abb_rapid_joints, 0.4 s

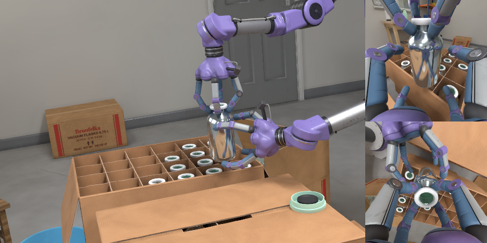R joints 58 -20 35 28 -116 77, 740 -19 895, 0 0 -100, 93 -38 0, 44, tips 0 -32 177, 31 0 177, -1 32 177, -31 1 177. L joints 15 -4 61 100 -55 49, 712 11 789, 63 -76 -17, -46 -55 70, 155, tips 0 87 179, 87 0 179, 0 -88 179, -88 0 179. Camera 1207 1658 1356, -19 -94 -27, -97 23 -10
T_ROB_R: MoveAbsJ [58.4,-19.5,35.0,28.4,-116.3,76.8], vmax, fine, tool0;
T_ROB_R: g_MoveTo 43.7;
T_ROB_R: Set_thumb [0.0,-31.6,176.9];
T_ROB_R: Set_index [30.7,-0.2,176.8];
T_ROB_R: Set_middle [-1.1,31.6,176.7];
T_ROB_R: Set_ring [-31.4,0.8,176.8];
T_ROB_L: MoveAbsJ [14.8,-4.4,60.6,100.4,-54.7,48.7], vmax, fine, tool0;
T_ROB_L: g_MoveTo 154.8;
T_ROB_L: Set_thumb [0.0,86.8,179.3];
T_ROB_L: Set_index [87.5,0.0,178.7];
T_ROB_L: Set_middle [0.1,-87.6,178.9];
T_ROB_L: Set_ring [-87.5,0.1,178.9];

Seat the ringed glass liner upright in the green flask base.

T_ROB_R: MoveAbsJ [58.4,-19.5,35.1,28.5,-116.4,76.9], vmax, fine, tool0;
T_ROB_R: g_MoveTo 28.9;
T_ROB_R: Set_thumb [0.0,-28.0,175.7];
T_ROB_R: Set_index [27.6,-1.2,175.7];
T_ROB_R: Set_middle [-3.7,25.7,174.0];
T_ROB_R: Set_ring [-24.9,1.9,174.3];
T_ROB_L: MoveAbsJ [19.4,-6.6,54.4,98.6,-52.6,47.1], vmax, fine, tool0;
T_ROB_L: g_MoveTo 142.2;
T_ROB_L: Set_thumb [0.0,83.5,179.3];
T_ROB_L: Set_index [79.3,0.0,179.2];
T_ROB_L: Set_middle [0.1,-80.8,179.4];
T_ROB_L: Set_ring [-80.7,0.1,179.4];
